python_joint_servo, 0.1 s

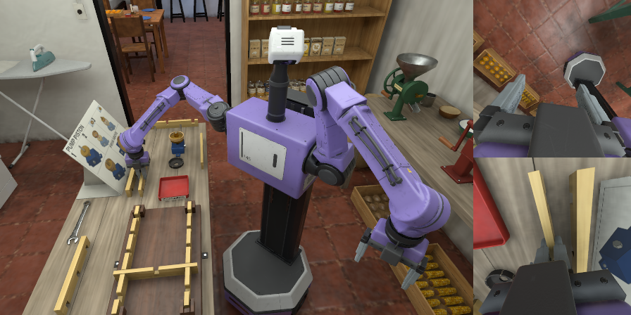R joints 66 107 96 117 -67 -86 -14, 335 -506 33, 0 -1 -100, 75 -66 0, 11. L joints 168 -14 -55 116 43 -82 -37, 313 476 299, 0 0 -100, 0 -100 0, 94. Torso joints 705. Base. Camera 794 446 898, -60 -51 -62, -64 77 0
right.servo_j([1.157, 1.870, 1.671, 2.039, -1.169, -1.494, -0.238])
right.gripper.move(0.011)
left.servo_j([2.933, -0.245, -0.951, 2.023, 0.746, -1.437, -0.646])
left.gripper.move(0.094)
torso.move(0.705)
base.move(0.000, 0.000, 0.000)

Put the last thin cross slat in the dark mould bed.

right.servo_j([1.176, 1.896, 1.719, 2.059, -1.110, -1.569, -0.216])
right.gripper.move(0.000)
left.servo_j([2.934, -0.244, -0.953, 2.023, 0.745, -1.436, -0.647])
